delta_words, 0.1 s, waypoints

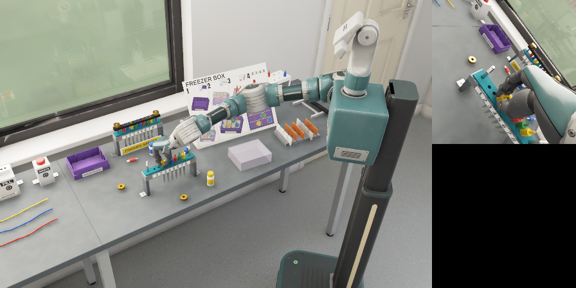R -193 1037 1248, -5 100 7, -84 -8 54, 5, tips 14 37 124, 24 55 125, 7 59 125, -10 43 56, -21 39 54. Base. Camera 1163, 0 61 80, 100 -1 0

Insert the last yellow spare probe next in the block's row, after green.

R left 1 open 4t500498500i500503500m500502500r500500500l501501500 B501500500
